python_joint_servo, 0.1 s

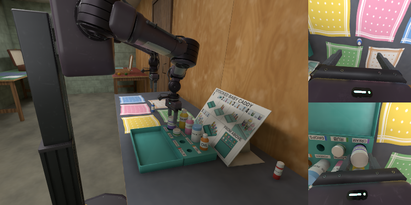R joints 72 2 -103 63 -70 -10 152, 480 21 100, 0 0 -100, 3 100 0, 51. L joints 96 53 -120 75 -67 10 102, 532 400 202, 0 0 -100, 19 98 0, 110. Torso joints 863. Base. Camera 2 -699 493, 42 85 -32, 90 -44 1
right.servo_j([1.257, 0.042, -1.800, 1.099, -1.216, -0.173, 2.659])
right.gripper.move(0.051)
left.servo_j([1.678, 0.925, -2.087, 1.308, -1.164, 0.171, 1.786])
left.gripper.move(0.110)
torso.move(0.863)
base.move(0.000, 0.000, 0.000)

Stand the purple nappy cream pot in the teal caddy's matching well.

right.servo_j([1.253, 0.037, -1.802, 1.089, -1.213, -0.173, 2.655])
right.gripper.move(0.046)
